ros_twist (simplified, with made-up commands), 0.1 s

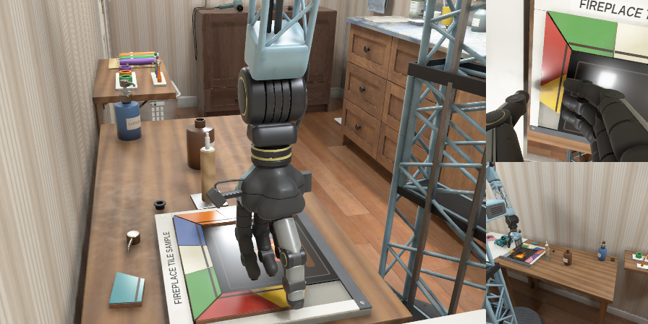R 490 107 54, 1 10 -100, -12 -99 -10, 60, tips 0 -81 176, 30 2 172, 0 2 172, -30 2 172. Camera 825 638 514, -43 -81 -41, -89 46 1

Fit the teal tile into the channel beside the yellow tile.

twist: {linear: {x: 0.124, y: -0.025, z: 0.028}, angular: {x: 0.01, y: 0.02, z: 1.37}}
gripper: {position: 0.060}
thumb: {thumb_x: 0.000, thumb_y: 0.000, thumb_z: 0.000}
index: {index_x: 0.000, index_y: 0.000, index_z: 0.000}
middle: {middle_x: 0.000, middle_y: 0.000, middle_z: 0.000}
ring: {ring_x: 0.000, ring_y: 0.000, ring_z: 0.000}
